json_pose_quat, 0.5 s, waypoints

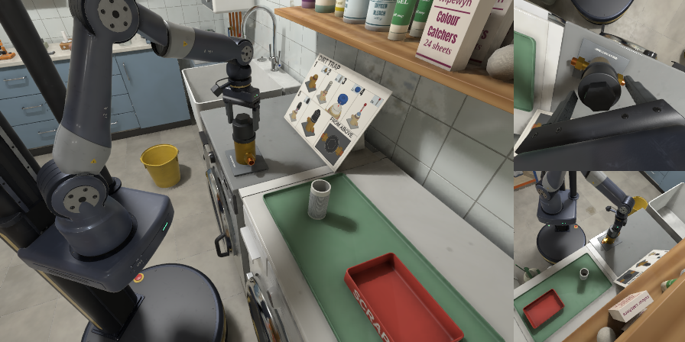R 311 432 1008, 0 -1 -100, -96 29 0, 90. Base. Camera 583 -300 1448, -23 73 -64, 96 27 -4
{"arm": {"position": [0.311, 0.432, 1.008], "rotation": [0.003, 0.597, -0.802, 0.004], "gripper": 0.090}, "base": [0.000, 0.000, 0.000]}

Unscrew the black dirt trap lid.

{"arm": {"position": [0.311, 0.432, 0.990], "rotation": [0.002, 0.596, -0.803, 0.003]}}
